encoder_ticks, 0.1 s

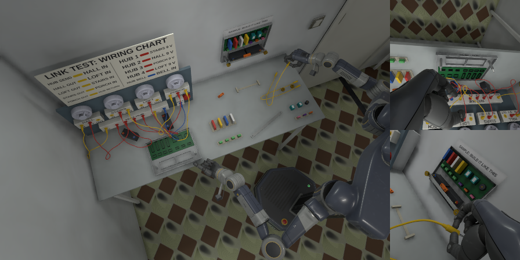R joints 79 66 -79 88 67 -40 -1, 590 -403 245, 38 4 -93, 92 10 38, 0, tips 18 35 106, 21 56 108, 7 45 63, -10 43 56, -22 42 51. L joints 76 71 -94 93 42 -38 -126, 614 411 241, 97 23 0, -6 25 97, 16, tips 15 -25 125, 15 -69 126, 7 -44 74, -10 -40 66, -21 -39 59. Torso joints 691. Base. Camera 411 607 1474, 25 -25 -93, -76 -65 -3
2942,2803,1151,3050,2809,1593,2032,0,18,35,106,21,56,108,7,45,63,-10,43,56,-22,42,51,2915,2854,974,3111,2528,1618,617,16,15,-25,125,15,-69,126,7,-44,74,-10,-40,66,-21,-39,59,691,0,0,2048

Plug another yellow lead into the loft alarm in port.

2946,2814,1171,3097,2777,1588,2090,0,19,47,100,21,44,100,7,45,63,-10,44,55,-22,42,51,2915,2854,974,3112,2528,1618,617,16,15,-25,124,14,-68,126,7,-43,74,-10,-40,66,-21,-39,59,691,0,0,2048
